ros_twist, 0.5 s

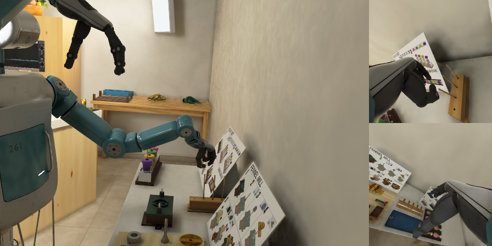R 438 -177 611, 0 0 -100, 100 0 0, 96, tips 15 -12 123, 21 106 124, 4 106 125. L 579 503 185, 6 7 -100, -50 -86 -9, 7, tips 17 -31 107, 18 -63 108, 6 -43 74. Base. Camera 804 -838 662, -23 95 -21, 96 25 7

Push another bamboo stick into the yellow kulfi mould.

right_twist: {linear: {x: 0.000, y: 0.000, z: 0.000}, angular: {x: 0.00, y: 0.00, z: 0.00}}
right_gripper: {position: 0.096}
right_thumb: {thumb_x: 0.000, thumb_y: 0.000, thumb_z: 0.000}
right_index: {index_x: 0.000, index_y: 0.000, index_z: 0.000}
right_middle: {middle_x: 0.000, middle_y: 0.000, middle_z: 0.000}
left_twist: {linear: {x: -0.003, y: 0.000, z: -0.019}, angular: {x: 0.00, y: -0.02, z: 0.02}}
left_gripper: {position: 0.007}
left_thumb: {thumb_x: 0.000, thumb_y: 0.000, thumb_z: 0.000}
left_index: {index_x: 0.000, index_y: 0.000, index_z: 0.000}
left_middle: {middle_x: 0.000, middle_y: 0.000, middle_z: 0.000}
cmd_vel: {linear: {x: 0.000, y: 0.000}, angular: {z: 0.000}}
